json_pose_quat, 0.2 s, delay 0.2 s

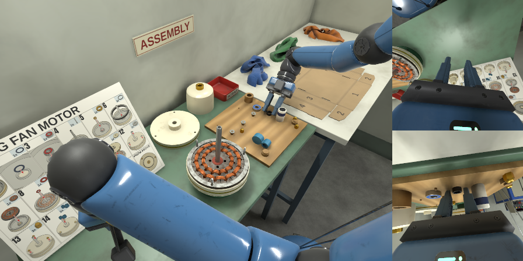R 486 -309 32, -7 69 -72, -100 -10 0, 29. L 440 340 176, 13 -7 -99, 50 87 0, 34. Base. Camera 198 372 618, 51 -49 -71, -72 -70 -3
{"right": {"position": [0.486, -0.309, 0.032], "rotation": [0.250, -0.687, 0.623, 0.278], "gripper": 0.029}, "left": {"position": [0.440, 0.340, 0.176], "rotation": [0.071, 0.258, 0.963, -0.019], "gripper": 0.034}, "base": [0.000, 0.000, 0.000]}

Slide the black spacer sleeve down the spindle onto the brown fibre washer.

{"right": {"rotation": [0.250, -0.685, 0.625, 0.278], "gripper": 0.000}}
